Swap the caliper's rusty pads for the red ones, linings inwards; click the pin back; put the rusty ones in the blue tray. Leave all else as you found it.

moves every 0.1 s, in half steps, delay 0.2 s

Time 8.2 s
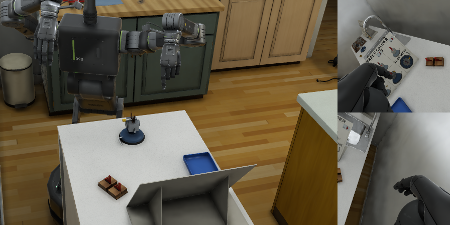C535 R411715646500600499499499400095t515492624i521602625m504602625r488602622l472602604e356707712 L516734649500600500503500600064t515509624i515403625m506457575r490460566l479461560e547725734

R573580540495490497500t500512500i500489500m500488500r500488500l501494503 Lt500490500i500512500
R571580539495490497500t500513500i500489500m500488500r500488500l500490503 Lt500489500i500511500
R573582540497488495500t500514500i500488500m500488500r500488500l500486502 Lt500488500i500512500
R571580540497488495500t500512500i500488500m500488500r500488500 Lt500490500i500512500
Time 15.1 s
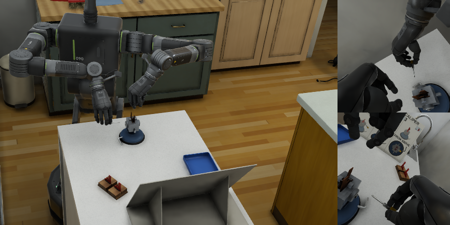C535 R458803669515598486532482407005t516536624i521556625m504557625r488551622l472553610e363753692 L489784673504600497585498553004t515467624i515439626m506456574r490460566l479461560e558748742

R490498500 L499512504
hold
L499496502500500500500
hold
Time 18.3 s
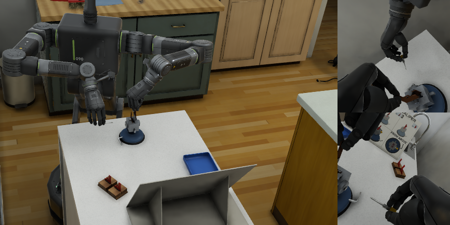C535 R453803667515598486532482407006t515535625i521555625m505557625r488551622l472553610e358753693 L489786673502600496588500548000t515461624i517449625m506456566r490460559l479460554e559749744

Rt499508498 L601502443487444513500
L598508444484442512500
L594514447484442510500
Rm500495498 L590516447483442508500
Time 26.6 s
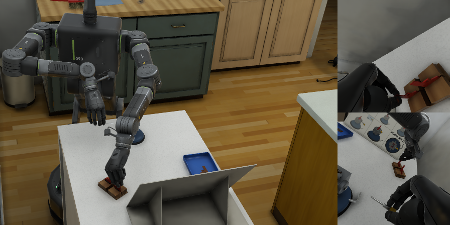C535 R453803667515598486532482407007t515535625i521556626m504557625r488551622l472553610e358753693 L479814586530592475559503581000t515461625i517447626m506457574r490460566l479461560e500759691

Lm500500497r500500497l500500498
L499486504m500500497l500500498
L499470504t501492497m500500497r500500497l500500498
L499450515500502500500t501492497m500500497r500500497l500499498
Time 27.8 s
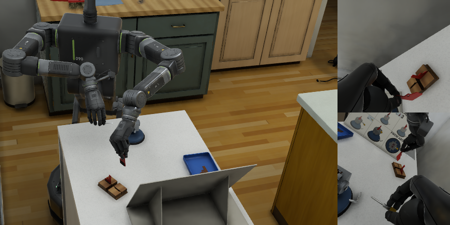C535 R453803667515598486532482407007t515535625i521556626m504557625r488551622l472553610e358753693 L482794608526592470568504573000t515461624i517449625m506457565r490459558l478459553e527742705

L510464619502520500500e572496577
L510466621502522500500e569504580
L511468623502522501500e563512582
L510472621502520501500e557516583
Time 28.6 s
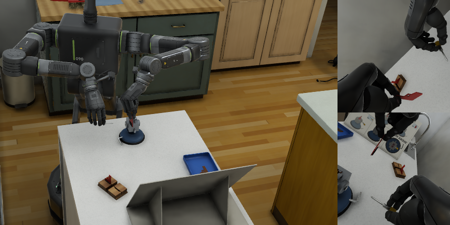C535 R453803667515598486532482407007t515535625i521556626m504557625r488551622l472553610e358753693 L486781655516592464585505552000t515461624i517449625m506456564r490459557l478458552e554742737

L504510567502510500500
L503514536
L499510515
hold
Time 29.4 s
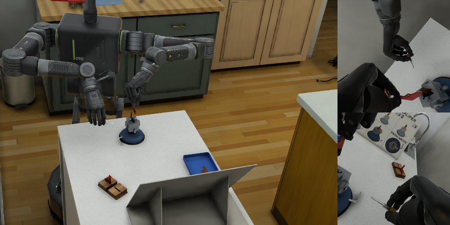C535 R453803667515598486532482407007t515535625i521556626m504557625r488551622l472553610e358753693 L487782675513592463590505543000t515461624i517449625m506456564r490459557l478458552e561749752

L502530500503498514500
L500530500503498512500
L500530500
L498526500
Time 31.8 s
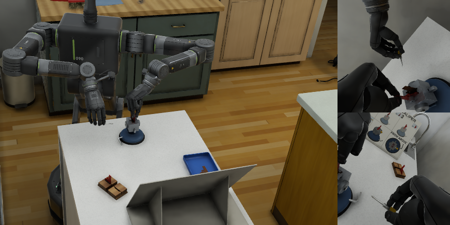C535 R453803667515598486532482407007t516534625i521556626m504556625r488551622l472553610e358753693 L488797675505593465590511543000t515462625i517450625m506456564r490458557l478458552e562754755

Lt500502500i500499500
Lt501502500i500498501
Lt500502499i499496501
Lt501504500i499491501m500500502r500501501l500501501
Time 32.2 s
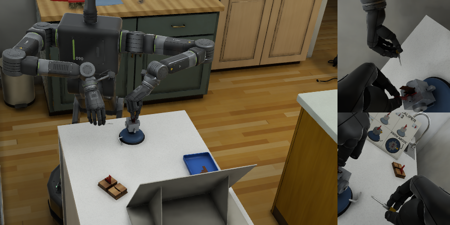C535 R453803667515598486532482407007t515535625i521556626m504557625r488551622l472553610e358753693 L487798675506593465590510543000t515464625i517450625m506456564r490458557l478458552e562754754

Lt500509499i498487500m500501505r500500503l500502504
Lm500501506r500500504l500501503
Lt500504500m500500504r500501503l500500503
Lt499500500m500499504r500500502l500499503
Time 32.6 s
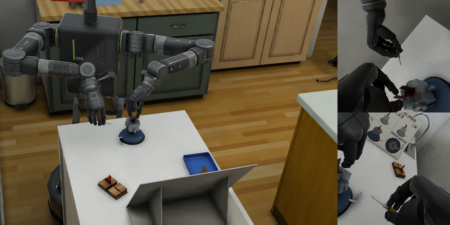C535 R453803667515598486532482407007t515535625i521556626m504557625r488551622l472553610e358753693 L487798675506593465590510543007t515470625i516440626m506456568r490458559l478460554e562754754

Lt500499500m500500502r500500502l501500502
Lt500499500m500500502r500500502
Lm500500502r500500502l501500501
Lr500500502l500500501
Lm500500502r500500502
Ll500501501
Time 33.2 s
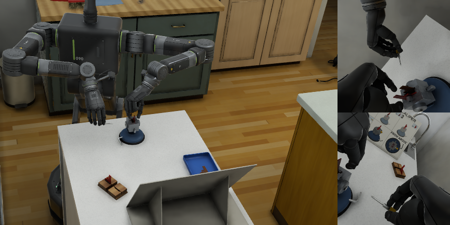C535 R453803667515598486532482407007t515535625i521556626m504557625r488551622l472553610e358753693 L487798675506593465590510543011t515472624i515435626m507456573r490459564l478460558e562754754

Lr500501501
L494496508504500501500
Rm501497499 L487496515511502502500r500501501l501501501
L480496521516502500500
L479496524518502500500
Rt498508497 L482496521515500501500
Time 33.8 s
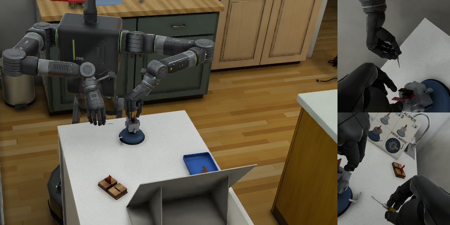C535 R453803667515598486532482407007t515535625i521556626m504557625r488551622l472553610e358753693 L486798677505595469590509543011t515472625i515435626m507456574r490460566l478461560e562754754

hold
hold
hold
Lt500495500i501507500
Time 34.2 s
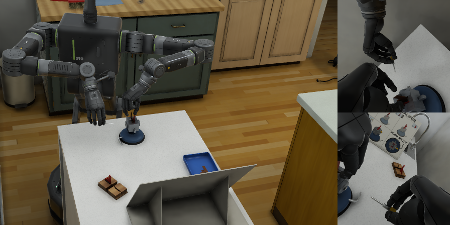C535 R453803667515598486532482407007t515535625i521556626m504558626r488551622l472553610e358753693 L484798680505597477590506544011t515472625i515435626m507456574r490460566l479461560e561753751

hold
Lt500495500i501508500
Lt500495500i501507500
Lt500495500i501507500
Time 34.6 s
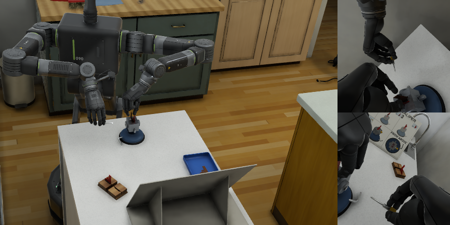C535 R453803667515598486532482407007t515535624i521556626m504558626r488551622l472553610e358753693 L484798680505597477590506544004t515468625i516440626m507456574r490460566l479461560e561753751

Lt500495500i501507499
Lt500495500
Rt500507498m500495498 Lt500495500
Lt500496498i500505498m500500499r500500499l500500499
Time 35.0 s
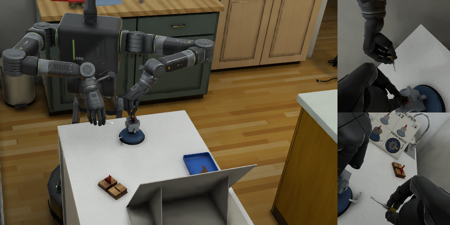C535 R453803667515598486532482407007t515535624i521556626m504558626r488551622l472553610e358753693 L484798680505597477590506544000t515463625i517448626m507456574r490460566l479461560e561753751

Lt501493497i502509497m500500497r500500497l501500497
hold
Lt501489497i501508497m500500497r500500497
Lt500490497m500500497r500500497l501500497
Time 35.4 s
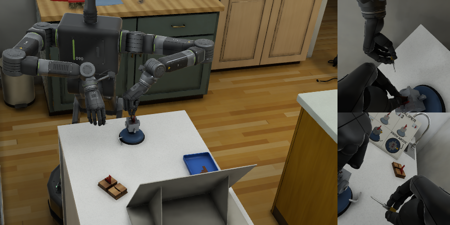C535 R453803667515598486532482407007t515535625i521556626m504557626r488551622l472553610e358753693 L484798680505597477590506544000t515463625i517450625m507456573r490460564l479461558e561753751

L499494502m500500497
L499480502t501490497i501507498m500500497r500500497
L499460502m500500497r500499497l500499498
L499446502500498498500
L503440497501494496500m500500497
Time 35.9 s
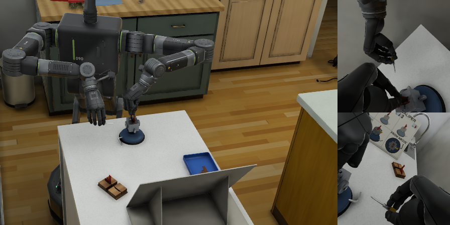C535 R453803667515598486532482407007t515535625i521556626m504557626r488551622l472553610e358753693 L484797680505597477590506544000t515463625i517451625m507456569r490460561l479461555e561752751

L526446481504486493500m500499498r500499499l500499499e497480495
L551458465506476490500e495476495
L575476451509468487500e496486493
L585490443511462485500r499499499l500499499e494490485
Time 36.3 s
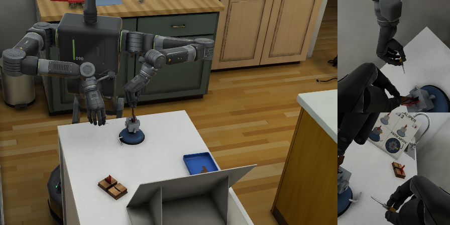C535 R453803668515598486532482407007t515535625i521556626m504557626r488551622l472553610e358753693 L486786679508597478588503548000t515462625i517450625m507456565r490459559l479460553e561749750

L590504439512458483500e491486478
L590510439514456482500
L588516440517454484500
L588520440517452484500
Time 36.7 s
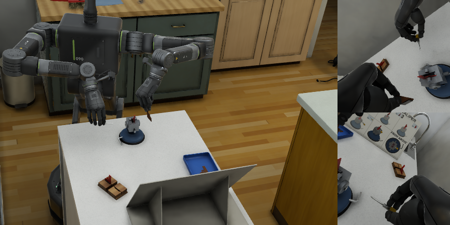C535 R453803667515598486532482407007t515535625i521556626m504557626r488551622l472553610e358753693 L503784668521597489573491568000t515462625i517450625m507455565r490458558l478459552e559746747

L590524439517452486500
L592526439520452487500e474482451
L590530439520454489500e465478440
L590532439520454489500
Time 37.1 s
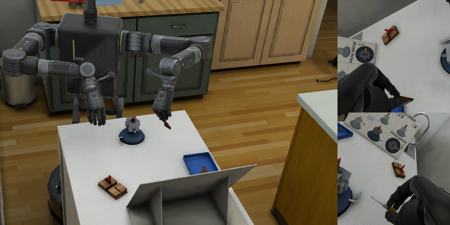C535 R453803667515598486532482407007t515535625i521556626m504557626r488551622l472553610e358753693 L522788657531595510546476585000t515462625i517450625m507455565r490458558l478459552e556743739

L591536441519456491500
L589536444517458494500
L581536450516464496500
L571536454514470497500
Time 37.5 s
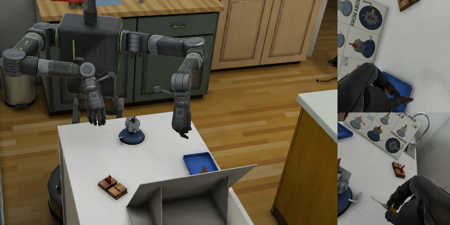C535 R453803667515598486532482407007t515535625i521556626m504557626r488551622l472553610e358753693 L541794645529590534516461591000t515462625i517450625m507455565r490458558l478459552e548740726

L552534467510478498500
L534530478506486499500
L518520489504492499500
hold
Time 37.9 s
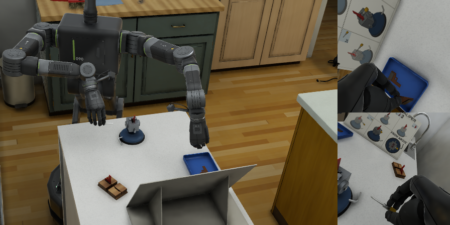C535 R453803667515598486532482407007t515535625i521556626m504557626r488551622l472553610e358753693 L555802637520585549496451587000t515462625i517450625m507455565r490458558l478459552e536745711

hold
hold
L497512505498500499500
L497526505
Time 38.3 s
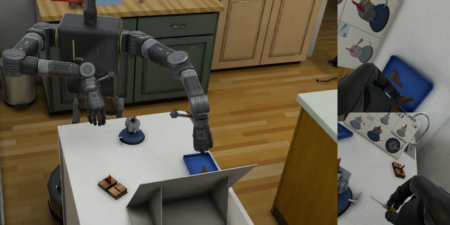C535 R453803667515598486532482407007t515535625i521556626m504557626r488551622l472553610e358753693 L558804635519584551493449586000t515462625i517450625m507455565r490458558l478459552e532748707

L497540505t502490497
L497542503
L497536503
L497526505t502493498i501506498
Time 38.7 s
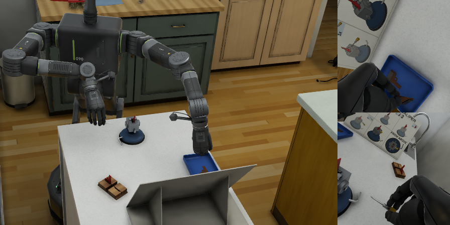C535 R453803667515598486532482407007t515535625i521556626m504557626r488551622l472553610e358753693 L558809635519584550492450586000t515462625i517449625m507455565r490458558l478459552e534750708

L497512505t500498499i500502499
Lt500501500i500499500
Lt500502500i500499500
Lt500502500i500499500
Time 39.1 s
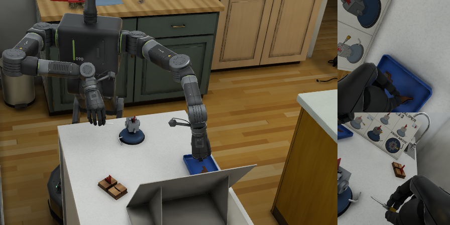C535 R453803667515598486532482407007t515535625i521556626m504557626r488551622l472553610e358753693 L558816636519584550492450586000t515461625i517449626m507455565r490458558l478459552e534753708

Lt500502500i500498500
Lt500505500i499493500m500500501r500500501l500501501
Lt500509500i498488500m500501505r500500503l500502504
Lt500507500m500500504r500501504l500501503
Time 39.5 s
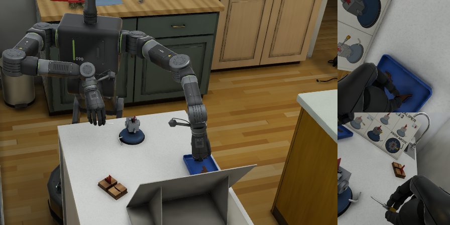C535 R453803667515598486532482407007t515535625i521556626m504557626r488551622l472553610e358753693 L558816636519584550492450586000t515464625i517447626m507455565r490458558l478459552e534753708

L497498503t500503500i499494500m500499504l500500503
Lm500499503r500500502l500499503
Lr500500502l501500502
L499496502
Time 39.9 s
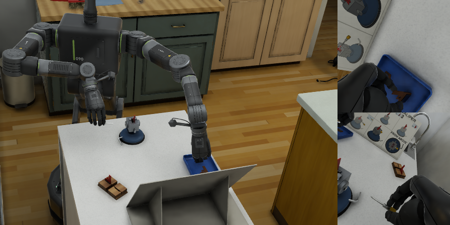C535 R453803667515598486532482407007t515535625i521556626m504557626r488551622l472553610e358753693 L558816636519584550492450586011t515471625i515436626m507455569r490459561l478460555e534753708

Lm499500502r500500502l501500501
Lr500500502l500500501
hold
Lm500501501r500500502l500501501
Lr500501501
L491488496500502498500
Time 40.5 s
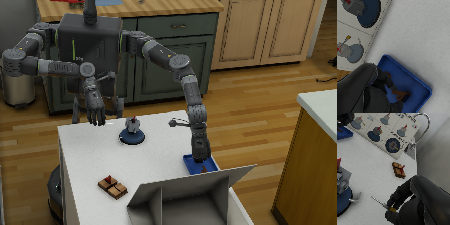C535 R453803667515598486532482407007t515535625i521556626m504557626r488551622l472553610e358753693 L558816636519584550492450586010t515471625i515436626m506455573r490459565l478460559e534753708

L478474485496504499500m500501501
L454460472492510500500e483474488
L429456461487516499500e483474488
L407456454485520499500e481476488
L397464455484522500500r500500501e481482488
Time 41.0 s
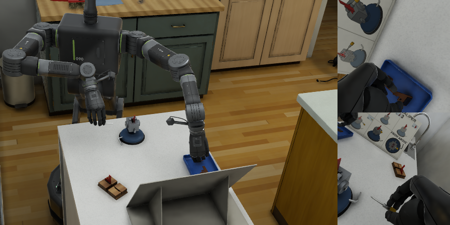C535 R453803667515598486532482407007t515535625i521556626m504557626r488551622l472553610e358753693 L554812632521586547495452588010t515471625i515436626m506457574r490460566l478461559e533751707

L395472457482524502500t500497499i500502499e481480490
L396478459482524502500t501493498i501507498m500500498r500500499l501500499
L394480460480526503500t500498500i500501500m500499500r501500500l501500500
L390484461480526503500t501496499i501504499m500500499r500500499
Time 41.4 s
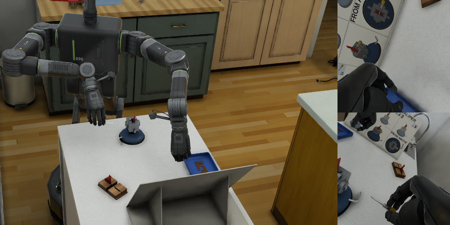C535 R453803667515598486532482407007t515535625i521556626m504557626r488551622l472553610e358753693 L535805622527590534509462592009t515470625i515436625m506457574r490460566l478461559e529746705

L393486464481526505500t500496499i500504499m500500497r500500497l500500497
L391490465481526507500i501505499l500500497e471502480
L391494465481526507500m500500497r500500497e467500483
L393496464481526509500t499504502i499496502m500500503r500500503l500500503
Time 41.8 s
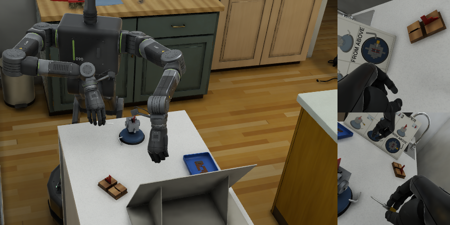C535 R453803667515598486532482407007t515535625i521556626m504557626r488551622l472553610e358753693 L514803613530594517526475593001t515465623i516441624m506457573r490460565l479461558e525745702

L393498464483524508500t500502501i499498501r500500503
L393502464483524508500t500504501i499496501m500500502r500500502l500500502
L395508466483522508500m500500501r500500501l501500501
L400514468485520508500m500500501
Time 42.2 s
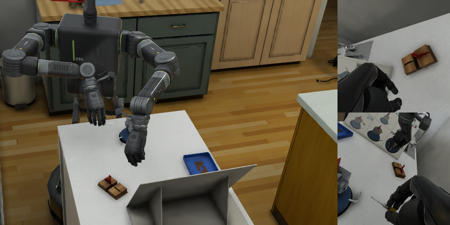C535 R453803667515598486532482407007t515535625i521556626m504557626r488551622l472553610e358753693 L492802604527596500543488589002t515466624i516441625m506457573r490460565l478461559e517746698

L420518474489514507500e448520480
L447522484493510504500e462516487
L472518494495506503500e481516490
hold
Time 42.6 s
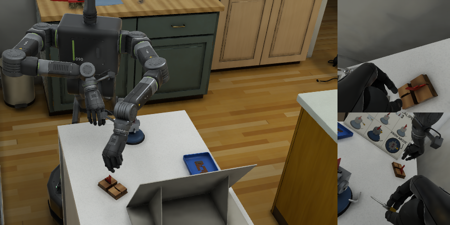C535 R453803667515598486532482407007t515535625i521556626m504557626r488551622l472553610e358753693 L473805597521597488555498583004t515467624i516439625m506457574r490460566l479461559e507751693

hold
L500496502
hold
L499500502
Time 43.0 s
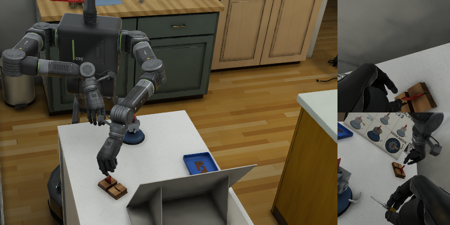C535 R453803667515598486532482407007t515535625i521556626m504557626r488551622l472553610e358753693 L469808595520597485558501582004t515467624i516439625m506457574r490460566l479461559e505752693

L499510504
L501522504498500500500
L501528504
L499526504499500502500
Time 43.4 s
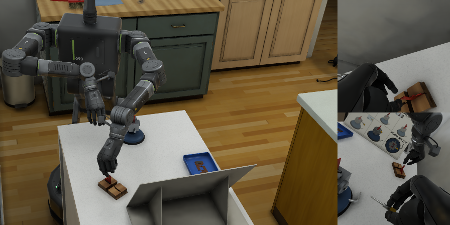C535 R453803667515598486532482407007t515535625i521556626m504557626r488551622l472553610e358753693 L469809595519597485558501582004t515467624i516439625m506457574r490460566l479461559e505753693

hold
L499502502
hold
Lt500499500i500502500
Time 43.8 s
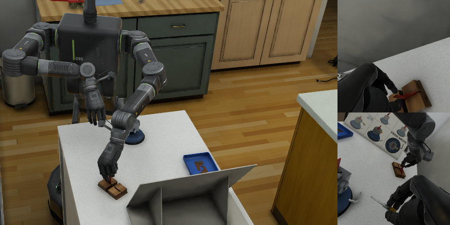C535 R453803667515598486532482407007t515535625i521556626m504557626r488551622l472553610e358753693 L470814595518597485558502582004t515467624i516439625m506457574r490460566l479461559e506756693

L497498503t500496500i501504500
hold
Li501504500
Lt500497500i500504500
Li500504500
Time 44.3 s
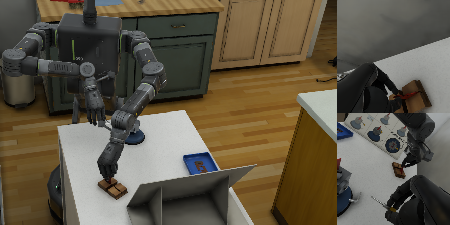C535 R453803667515598486532482407007t515535625i521556626m504557626r488551622l472553610e358753693 L470814595518597484558502582000t515464624i516443625m506457574r490460566l479461559e506756693

Lt500497500i500504500
Lt500497501i501504500
Li500502500
Lt500498499i500504498m500500499
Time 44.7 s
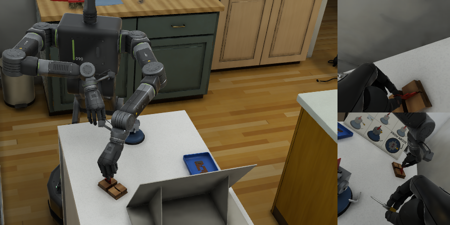C535 R453803667515598486532482407007t515535625i521556626m504557626r488551622l472553610e358753693 L470814595518597484558502582000t515462624i516446626m506457574r490460566l479461559e506756693

Lt501494497i501507497m500500497r500500497l500500498
hold
Lt501487497i501507498m500500497r500500497l500500497
Lt501488497m500500497r500500497l501500497
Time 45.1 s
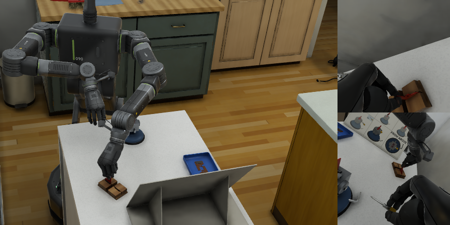C535 R453803667515598486532482407007t515535625i521556626m504557626r488551622l472553610e358753693 L470814595518597484558502582000t515463625i517451625m506457573r490460565l479461558e506756693

Lm500500497r500500497
hold
Lm500500497r500499497l500500498
hold
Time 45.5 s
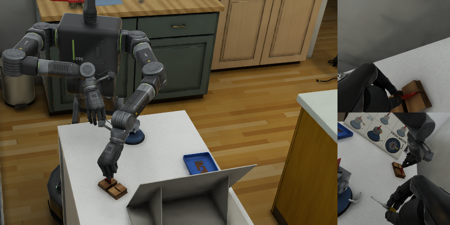C535 R453803667515598486532482407007t515535625i521556626m504557626r488551622l472553610e358753693 L469814595518597484558502582000t515461625i517449626m506457569r490460561l479461555e506756693

L499488502
L499472502t501490497m500499498r500499499l500499499
L498456509500492500500
L501444522500478500500
Re500498500 L503442538500462500500m500500499r499499499l500499499e522432515
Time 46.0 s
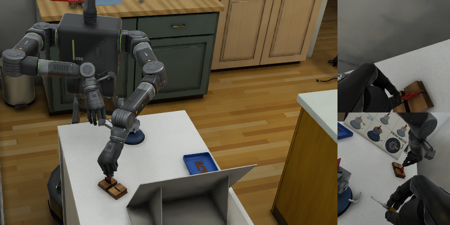C535 R453803667515598486532482407007t515535625i521556626m504557626r488551622l472553610e358753693 L470811595518597484557502582000t515461625i517449626m506456566r490459559l479460553e506755693

Re500506500 L507444554500450500500e522422522
L507452564500444500500
L510458568500440500500
L510464566500440498500
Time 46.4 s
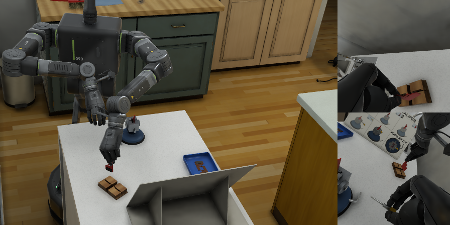C535 R453803667515598486532482407007t515535625i521556626m504557626r488551622l472553610e358753693 L471800604522597490533503594000t515461625i517449626m506456565r490458558l478459552e511743696

L511468563500440500500e493454514
L509472562502440500500e483462508
L509474562502440500500e479464507
L507474562502440500500
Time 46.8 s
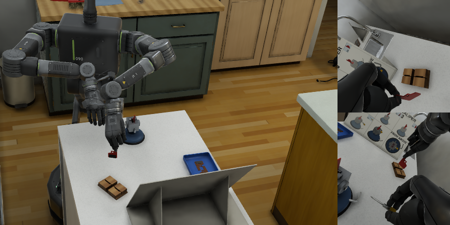C535 R453803667515598486532482407007t515535625i521556626m504557626r488551622l472553610e358753693 L473794616524597498493504600000t515461625i517449626m506456564r490458558l478459552e512732700

L509476562502440500500
L508478560502442500500t502489497
L509480562502440500500
L507480562502442500500
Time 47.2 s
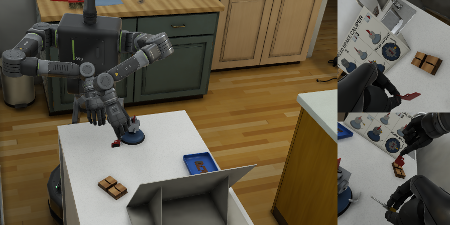C535 R453803667515598486532482407007t515535625i521556626m504557626r488551622l472553610e358753693 L476789629522597508453504588000t515461625i517449626m506456564r490458558l478459552e509725701

L509480562502442500500e480484501
L509480562502442500500e482484502
L509482562502440500500e488488503
L509484564504440501500e494494501
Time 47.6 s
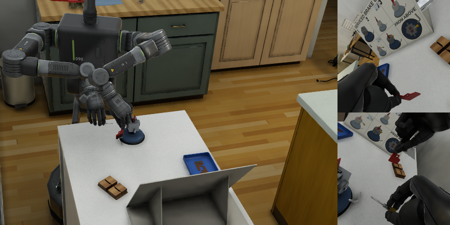C535 R453803667515598486532482407007t515535625i521556626m504557626r488551622l472553610e358753693 L478786641517597515422504563000t515460625i516448626m506456564r490458558l478459552e507722702

L509484564502440501500
L510484568502440501500e502488508
L510484569502442500500e501476514
L511486573502442500500e508478517
